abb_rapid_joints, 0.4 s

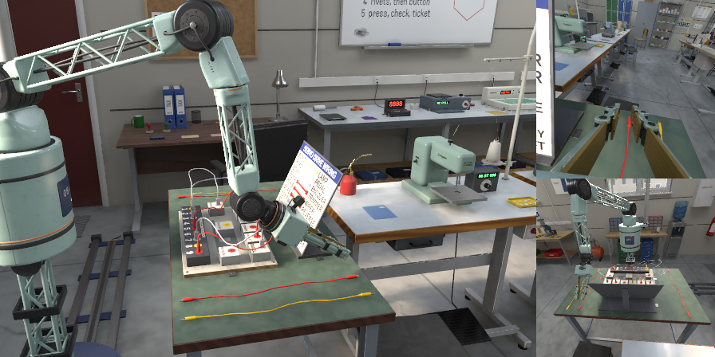R joints 28 71 102 146 51 5, 957 -327 897, 84 4 -55, 5 -100 0, 27. Torso joints 346. Base. Camera 489 -1459 1556, 20 92 -34, 98 -21 0
MoveAbsJ [27.9,70.9,102.1,146.4,50.9,4.6], vmax, fine, tool0;
g_MoveTo 27.1;
Set_torso [346.0];
Set_base [0.0,0.0,0.0];

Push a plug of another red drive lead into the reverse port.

MoveAbsJ [27.8,76.4,96.7,148.8,54.1,4.0], vmax, fine, tool0;
Set_base [-0.1,0.1,0.0];
